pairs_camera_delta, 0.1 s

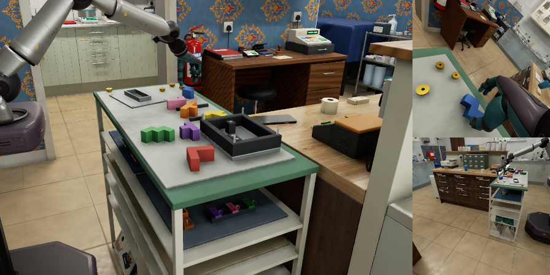R -76 -234 1450, -2 92 39, 65 -29 71, 61, tips 15 9 124, 24 85 125, 6 84 125, -10 40 66, -22 39 60. Base. Camera 1294, 2 -92 -40

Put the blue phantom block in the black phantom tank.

position x=+0 y=+3 z=+1 rotation rx=+0.2 ry=+0.1 rz=-0.1 grip=+1 thumb thumb_x=+0 thumb_y=+0 thumb_z=+0 index index_x=+0 index_y=+0 index_z=+0 middle middle_x=+0 middle_y=+0 middle_z=+0 ring ring_x=+0 ring_y=+0 ring_z=+1 little little_x=+0 little_y=+0 little_z=+0
